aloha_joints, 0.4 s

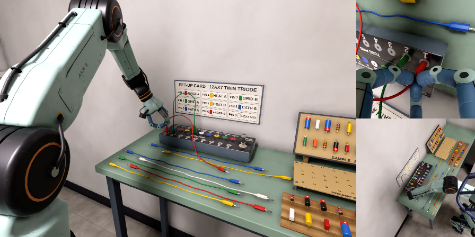R joints -35 41 80 -44 54 -14, 548 255 87, 35 -35 -87, 28 93 -26, 6, tips 0 -12 131, 9 5 130, -9 6 131. Torso joints 231. Base. Camera -66 -344 428, 71 61 -34, 64 -76 -3
[-0.617, 0.711, 1.398, -0.776, 0.947, -0.250, 0.04, 0.000, -0.012, 0.131, 0.009, 0.005, 0.130, -0.009, 0.006, 0.131, 0.231, 0.000, 0.000, 0.000]

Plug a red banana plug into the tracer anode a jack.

[-0.612, 0.585, 1.470, -0.722, 1.005, -0.331, 0.12, 0.000, -0.016, 0.132, 0.014, 0.008, 0.133, -0.014, 0.008, 0.133, 0.231, 0.000, 0.000, 0.000]
